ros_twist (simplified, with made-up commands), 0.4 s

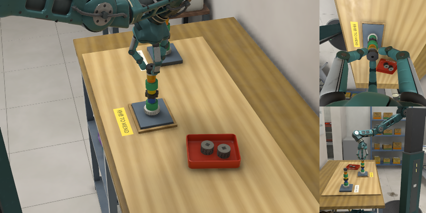R 87 520 193, 0 0 -100, 86 51 0, 30, tips 0 -22 152, 22 12 152, -20 11 153. Base. Camera 878 -333 962, -52 59 -62, 75 67 0

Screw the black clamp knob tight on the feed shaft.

twist: {linear: {x: 0.001, y: -0.002, z: 0.001}, angular: {x: 0.01, y: 0.00, z: -1.11}}
gripper: {position: 0.012}
thumb: {thumb_x: 0.000, thumb_y: 0.009, thumb_z: -0.007}
index: {index_x: -0.024, index_y: -0.015, index_z: -0.008}
middle: {middle_x: 0.014, middle_y: -0.008, middle_z: -0.009}
cmd_vel: {linear: {x: 0.000, y: 0.000}, angular: {z: 0.000}}
